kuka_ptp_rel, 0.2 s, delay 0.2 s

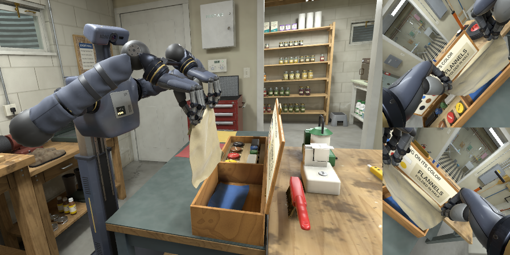R joints 79 58 -51 102 -110 77 -159, 599 -286 296, 18 1 -98, 94 29 18, 0, tips 15 44 125, 21 54 127, 2 49 126, -13 47 121, -27 49 109. L joints 101 4 -78 86 55 -89 66, 579 -98 305, 18 2 -98, -96 20 -18, 0, tips 16 -39 126, 22 -51 126, 8 -50 127, -13 -47 122, -28 -49 109. Torso joints 715. Base. Camera 854 -855 432, -41 88 -25, 91 41 -7

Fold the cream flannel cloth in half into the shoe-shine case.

R: PTP_REL {A1 -1.55, A2 2.62, A3 0.35, A4 3.31, A5 1.15, A6 -0.12, A7 1.31}
L: PTP_REL {A1 -0.99, A2 0.12, A3 0.18, A4 3.19, A5 0.20, A6 -1.62, A7 2.77}
